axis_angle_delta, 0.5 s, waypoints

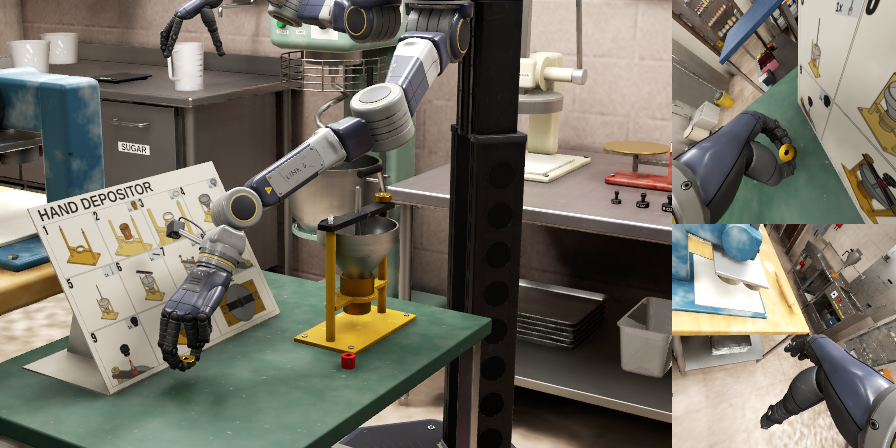R 483 -238 1197, 0 0 -100, 100 0 0, 96, tips 15 -12 123, 21 106 124, 4 106 125, -13 107 122, -28 104 102. L 610 579 818, 0 0 -100, -72 -69 0, 23, tips 15 -29 124, 23 -67 125, 6 -67 125, -10 -41 57, -21 -41 52. Base. Camera 764 2041 1419, -25 -93 -26, -97 26 0

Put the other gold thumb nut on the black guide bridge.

right position: 0.0 0.0 0.0; thumb: 0.0 0.0 0.0
left position: -3.3 -1.2 8.8; rotation: 0.02 -0.02 1.00 6.4; gripper: 0.8; thumb: 0.0 -0.9 -0.2; index: -0.1 0.5 -0.1; middle: 0.0 0.5 -0.2; ring: -0.1 -0.3 -0.2; little: 0.0 0.0 0.0
base: 0.0 0.0 0.0
